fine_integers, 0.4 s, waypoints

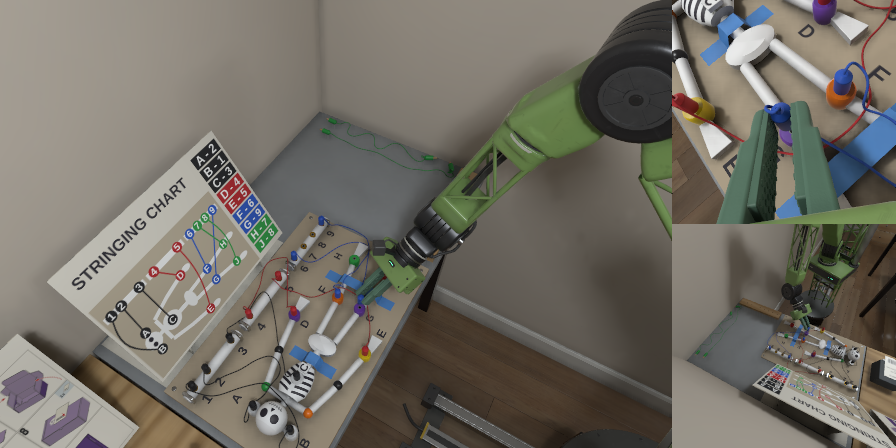R 749 355 72, 13 75 -64, 99 -17 0, 12. Base. Camera 400 695 979, 47 -38 -80, -62 -78 0
74877,35475,7156,-18628,-15790,-8707,1221,0,0,0

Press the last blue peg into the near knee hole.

74954,35464,6738,-18634,-15776,-8687,0,-2,-4,5
